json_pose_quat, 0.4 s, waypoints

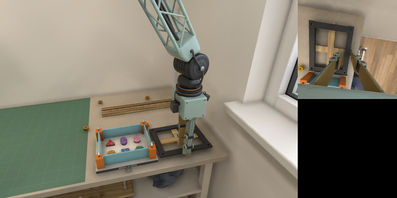R 810 -273 851, 0 0 -100, -58 -82 0, 36. Base. Camera 263 -578 1404, 65 58 -48, 66 -75 -3
{"arm": {"position": [0.810, -0.273, 0.851], "rotation": [0.000, 0.953, -0.302, 0.000], "gripper": 0.036}, "base": [0.000, 0.000, 0.000]}

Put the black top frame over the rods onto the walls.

{"arm": {"position": [0.810, -0.273, 0.839]}}
